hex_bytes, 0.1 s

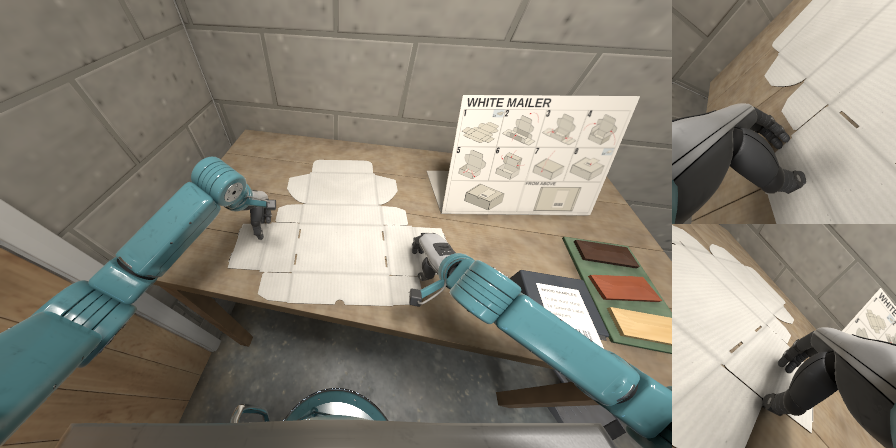R 198 500 282, 0 98 21, 0 -21 98, 46, tips 15 17 125, 21 77 125, 4 78 125. L -193 500 388, 0 98 -20, 0 -20 -98, 48, tips 15 -15 124, 21 -79 125, 4 -78 125. Base. Head 0 52. Camera 522, 0 78 62, 100 0 0

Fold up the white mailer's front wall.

80080080080080080083C8007EF7FE8008008008008008008008008008008008007F5800800800800800800800800800800800800800800
